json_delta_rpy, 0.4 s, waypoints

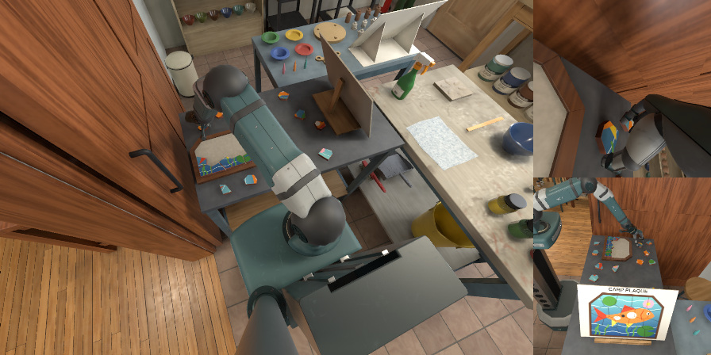R 730 169 33, 33 -31 -89, 69 72 0, 41, tips 15 9 124, 15 85 126, 6 44 74. Base. Camera -3 149 817, 40 -17 -90, -40 -92 0

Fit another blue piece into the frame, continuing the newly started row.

{"arm": {"position": {"x": 0.0, "y": 0.2, "z": -16.2}, "grip": 0.34, "thumb": {"thumb_x": 0.0, "thumb_y": 6.5, "thumb_z": 0.0}, "index": {"index_x": 0.0, "index_y": -6.6, "index_z": 0.0}, "middle": {"middle_x": 0.0, "middle_y": 0.0, "middle_z": 0.1}}}
